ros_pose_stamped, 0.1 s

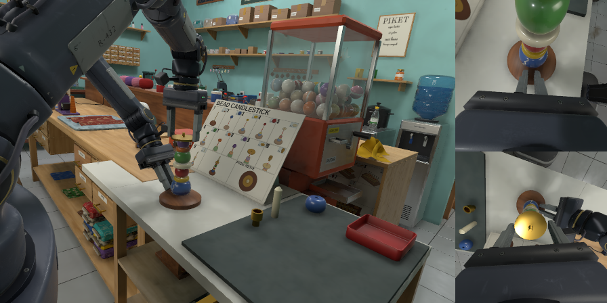R 514 85 195, 0 0 -100, -37 93 0, 71. L 505 130 34, 14 -64 -76, -98 -21 0, 13. Base. Camera 103 -543 355, 66 71 -26, 75 -66 9
right_pose: {position: {x: 0.5142, y: 0.0854, z: 0.1946}, orientation: {x: 0.189, y: -0.982, z: 0.001, w: 0.000}}
right_gripper: {position: 0.0712}
left_pose: {position: {x: 0.5055, y: 0.1304, z: 0.0341}, orientation: {x: 0.729, y: -0.590, z: 0.271, w: 0.217}}
left_gripper: {position: 0.0128}
base: {forward: 0.0000, left: 0.0000, turn_left: 0.000}

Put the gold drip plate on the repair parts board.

right_pose: {position: {x: 0.5144, y: 0.0854, z: 0.1947}, orientation: {x: 0.190, y: -0.982, z: 0.000, w: 0.000}}
right_gripper: {position: 0.0614}
left_pose: {position: {x: 0.5052, y: 0.1303, z: 0.0264}, orientation: {x: 0.731, y: -0.590, z: 0.268, w: 0.214}}
left_gripper: {position: 0.0127}
base: {forward: 0.0000, left: 0.0001, turn_left: 0.000}
